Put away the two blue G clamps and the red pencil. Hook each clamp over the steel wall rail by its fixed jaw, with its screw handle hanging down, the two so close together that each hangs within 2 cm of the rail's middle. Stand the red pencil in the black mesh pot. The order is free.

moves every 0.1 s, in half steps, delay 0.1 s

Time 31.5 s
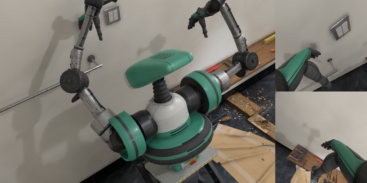C542 R562686571500600501443499582096t515488623i521606624m504606625r487607622l472604602e615710531 L436661538500600500558500418096t515512623i521394624m504394625r487393622l472396602e423673465

hold
E510500
E533499
E559498
E573497
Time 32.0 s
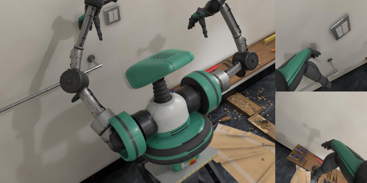C542 R562686571500600501443499582096t515488623i521606624m504606625r487607622l472604602e615710531 L436661538500600500558500418096t515512623i521394624m504394625r487393622l472396602e423673465

E563498
hold
hold
hold
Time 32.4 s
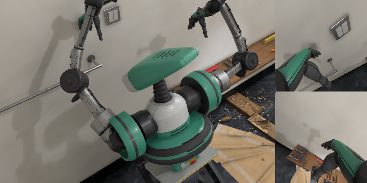C542 R562686571500600501443499582096t515488623i521606624m504606625r487607622l472604602e615710531 L436661538500600500558500418096t515512623i521394624m504394625r487393622l472396602e423673465

hold
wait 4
Ri501500500r500492501l500499501
Ri502500500m501500500r500462496l502480507
Rm502500500r502437471l505448498
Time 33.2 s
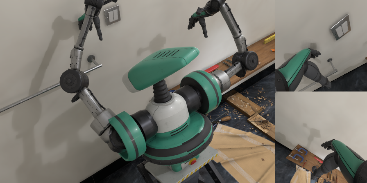C542 R562686571500600501443499582096t515488623i521606624m504606625r487605622l472604602e615710531 L436661538500600500558500418096t515512623i521394624m504394625r487393622l472396602e423673465

Rm502500500r502445450l507437472
Ri501500500r502472451l505457452
Rr501495472
Rl500499483
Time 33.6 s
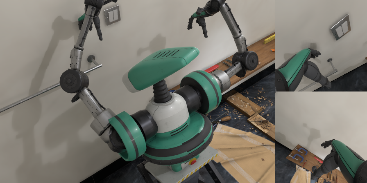C542 R562686571500600501443499582096t515488623i523605624m506606625r489540572l479537571e615710531 L436661538500600500558500418096t515512623i521394624m504394625r487393622l472396602e423673465

Rr500501497l500501495
R495510504t500505501i500496501m500495500r500500498l501501497 L496504491503502498500
R490528510500500497500t500508502i500493502m500496500r500500498l501501497 L489514476508506494500e458516467
R480552520499500496500t500501500i500497501m500499500 L478526457514510489500e429528436
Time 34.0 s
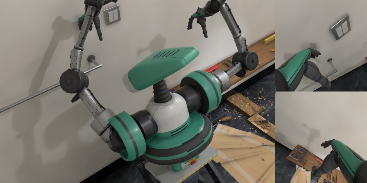C542 R562687571500600501443499582096t515489623i524605625m506605625r490541567l478539561e615710531 L436661538501600501557500418096t515512623i521394624m504394625r487393622l472396602e422673464

R472572526498500494500t500501500m500499500 L469534438521514484500e411546409
R466588531500500493500t500499500 L465542424524518479500e409556386
R465596534500500493500 L463546418526518478500e417574377
R465598534500500493500 L465548416526520478500e432590376
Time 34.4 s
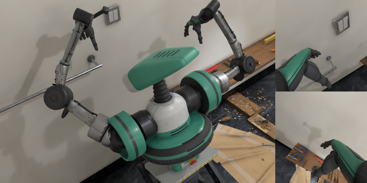C542 R557701577504600500443502582095t515492624i524601626m506602625r490540566l479539559e613719532 L431668527511598514550507413096t515512623i521394624m504394625r487393622l472396602e406682448

R468602531500500493500 L463550418528520477500e449594373
R469604528 L461550419528520477500
R470604523500500497500 L460552417528520477500
R473602518500498497500 L459552416529518478500
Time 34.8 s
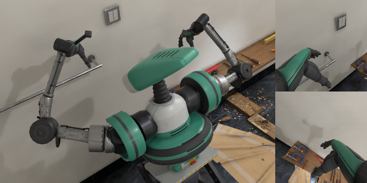C542 R551722583509600499443506582095t515492624i524602626m506602625r490540566l479539559e611732532 L424678511529591530539517410096t515512623i521394624m504394625r487393622l472396602e394700421

R477602512499498498500 L456556415530516480500e562532306
R478602511 L454560419530514483500e594498306
R480604507 L448562421531510482500
R484610505500502503500 L439568426532504483500
